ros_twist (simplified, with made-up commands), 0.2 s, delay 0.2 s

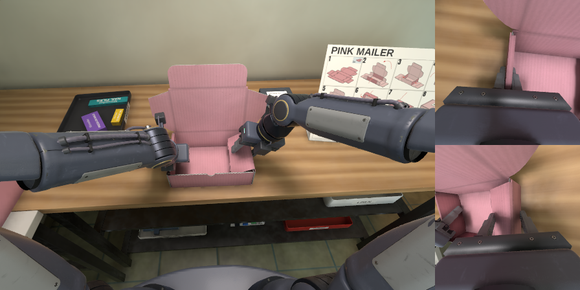R 446 -106 56, 27 35 -90, 2 -93 -36, 55. L 459 109 21, 54 0 -84, 1 -100 1, 10. Base. Camera 48 -4 540, 66 -4 -75, -5 -100 0

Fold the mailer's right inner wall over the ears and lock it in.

right_twist: {linear: {x: 0.034, y: 0.004, z: -0.039}, angular: {x: -0.56, y: -0.54, z: -0.03}}
right_gripper: {position: 0.041}
left_twist: {linear: {x: 0.000, y: 0.000, z: 0.000}, angular: {x: 0.00, y: 0.00, z: 0.00}}
left_gripper: {position: 0.009}
cmd_vel: {linear: {x: 0.000, y: 0.000}, angular: {z: 0.00}}
